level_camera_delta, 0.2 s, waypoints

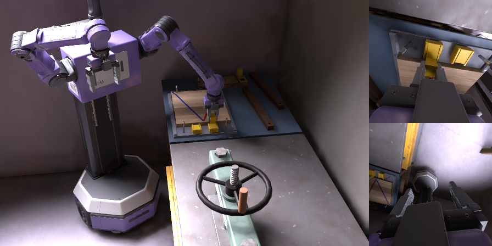R -313 737 1327, 0 100 0, -80 0 -60, 94. L 125 1117 1665, -1 99 11, -99 0 -11, 27. Base. Camera 1197, -1 57 82, 100 1 0

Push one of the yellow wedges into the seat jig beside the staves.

R502500500 L501500499498500500522 B500500500
